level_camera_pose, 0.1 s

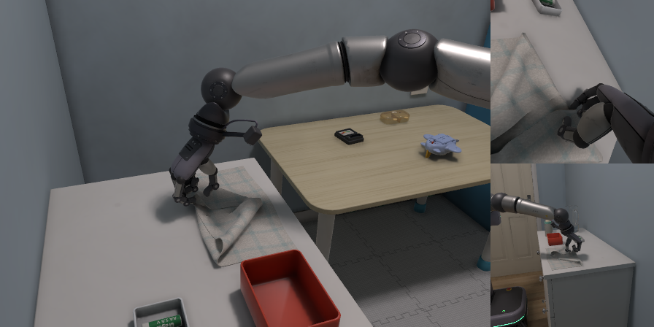R -78 440 634, 19 98 11, -84 22 -50, 7, tips 15 25 91, 15 54 92, 6 36 62, -8 34 55. Camera 1240, 0 50 87, 100 0 0
R480610408519598511416522450007t500500500i500500500m500500500r500500500

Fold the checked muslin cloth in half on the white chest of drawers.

R480610408519598511416522450002t500505500i501494500m499500500
